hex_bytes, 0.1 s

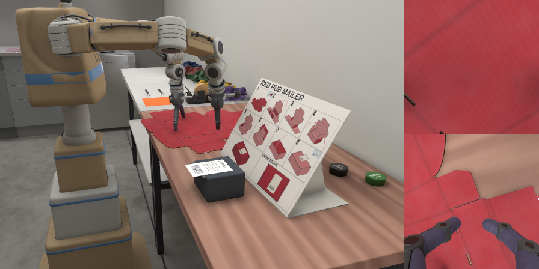R 60 432 1279, 5 95 31, 2 31 -95, 28, tips 0 -23 146, 0 22 146. L -96 502 1460, 7 100 -4, -11 -3 -99, 126, tips 0 101 127, 0 -103 128. Base. Camera 502, 0 35 94, 100 0 0

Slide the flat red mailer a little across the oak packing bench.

8A68318647A982478BC768008008008008008008087FE7E37CC7F2808000800800800800800800800800800
